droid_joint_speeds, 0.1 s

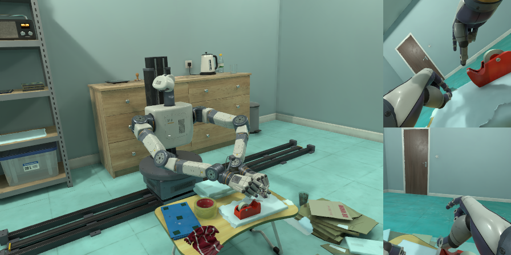R joints 64 -1 -38 38 29 -16 40, 863 16 397, 50 58 -64, 84 -16 51, 53, tips 10 1 124, 21 93 125, 6 45 63, -10 43 56, -22 42 51. L joints 86 19 -118 70 -2 -52 118, 799 104 327, 67 2 -74, -74 -3 -67, 0, tips 16 -45 122, 17 -55 126, 6 -45 62, -10 -43 56, -22 -42 51. Torso joints 86. Base. Camera 1568 -718 978, -83 48 -27, 51 86 -5

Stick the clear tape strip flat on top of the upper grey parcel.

[0.01, -0.01, -0.05, -0.10, 0.10, 0.09, -0.06, 0.44, 0.000, 0.000, 0.000, 0.000, 0.000, 0.000, 0.000, 0.000, 0.000, 0.000, 0.000, 0.000, 0.000, 0.000, 0.000, -0.03, 0.03, 0.00, 0.07, -0.04, -0.05, 0.02, 0.99, 0.015, -0.006, -0.003, 0.000, 0.000, 0.000, 0.000, 0.000, 0.000, 0.000, 0.000, 0.000, 0.000, 0.000, 0.000, 0.000, 0.000, 0.000, 0.00]
